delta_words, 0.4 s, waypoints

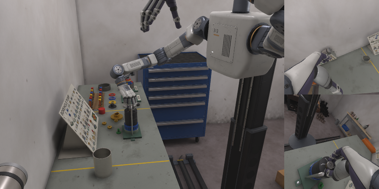R -75 616 1278, 0 100 -1, 64 0 -77, 25, tips 15 27 124, 24 67 126, 6 67 125, -10 40 66, -21 40 59. L 58 93 761, 0 100 0, 93 0 38, 96, tips 15 12 123, 21 -106 124, 4 -106 125, -13 -107 122, -28 -104 102. Base. Camera 1589, 0 39 92, 100 1 0

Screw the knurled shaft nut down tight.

R up 1 near 1 ccw 23 close 6t500505500i500496500m500501500r500500500l500500500 L right 1 near 1 tipaway 0 B500500500
